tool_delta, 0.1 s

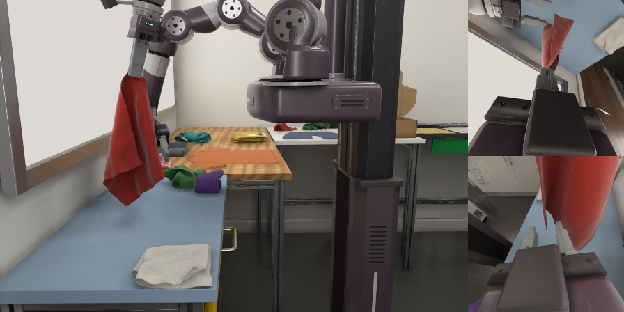R -201 191 992, 31 40 -86, -94 1 -34, 39. L -229 -20 930, -26 97 -1, 40 10 -91, 2. Base. Camera 1136, 0 19 98, 100 1 0

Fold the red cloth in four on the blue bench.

R500500512500500500500 L500500500500500500501 B500500500
